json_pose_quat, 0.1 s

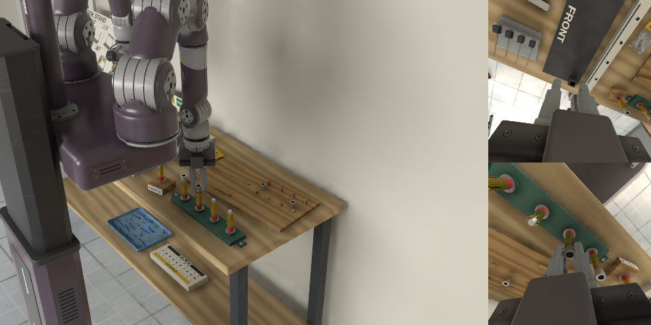R 290 1 848, -1 0 -100, -83 56 1, 16. L 320 421 982, 0 0 -100, 34 -94 0, 27. Base. Camera -435 -1180 1749, 51 69 -52, 80 -60 0
{"right": {"position": [0.290, 0.001, 0.848], "rotation": [0.003, 0.471, -0.882, -0.003], "gripper": 0.016}, "left": {"position": [0.320, 0.421, 0.982], "rotation": [0.000, 0.985, 0.172, -0.002], "gripper": 0.027}, "base": [0.000, 0.000, 0.000]}

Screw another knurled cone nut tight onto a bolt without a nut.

{"right": {"position": [0.290, 0.001, 0.849], "rotation": [-0.002, 0.470, -0.883, -0.001], "gripper": 0.031}, "left": {"position": [0.319, 0.421, 0.982]}}
